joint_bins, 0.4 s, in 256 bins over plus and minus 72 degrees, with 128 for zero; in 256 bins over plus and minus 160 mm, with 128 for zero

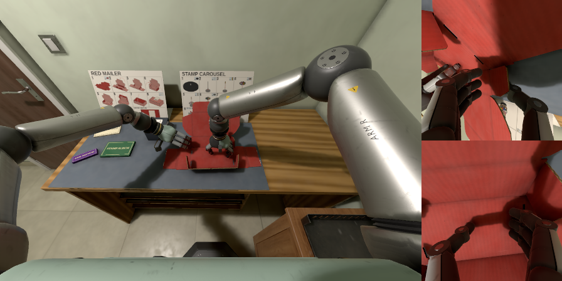R joints 108 5 -129 90 -55 10 -97, 570 -46 32, 15 -6 -99, 1 -100 6, 63, tips 0 -41 145, 23 40 147, 0 39 146, -23 40 147. L joints 85 48 -102 88 -38 21 6, 622 137 54, 17 -66 -73, 68 62 -40, 36, tips 0 28 145, 23 -26 147, 0 -26 147, -23 -26 147. Torso joints 735. Base. Head 0 48. Camera 132 1 610, 67 0 -74, 0 -100 0

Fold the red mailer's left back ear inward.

128 128 128 128 128 128 128 147 128 128 128 128 128 128 128 128 128 128 128 128 140 121 120 133 115 127 105 73 128 128 128 128 128 128 128 128 128 128 128 128 128 128 128 128 128 128
